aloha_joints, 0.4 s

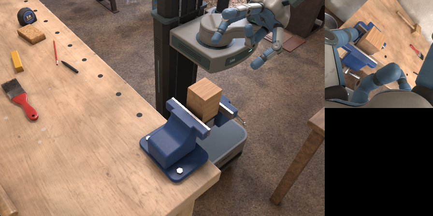R joints -55 89 1 103 50 26 103, 371 -298 1139, -1 -82 -57, -100 2 0, 106, tips 0 -62 157, 126 0 136, 0 62 157, 23 0 98. Torso joints 542. Camera 705 -791 1549, -53 42 -74, 63 78 0
[-0.951, 1.550, 0.024, 1.790, 0.871, 0.455, 1.800, 0.66, 0.000, -0.062, 0.157, 0.126, 0.000, 0.136, 0.000, 0.062, 0.157, 0.023, 0.000, 0.098, 0.542]

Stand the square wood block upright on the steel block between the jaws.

[-0.953, 1.543, 0.023, 1.785, 0.884, 0.461, 1.794, 0.66, 0.000, -0.062, 0.157, 0.126, 0.000, 0.136, 0.000, 0.062, 0.158, 0.023, 0.000, 0.098, 0.542]
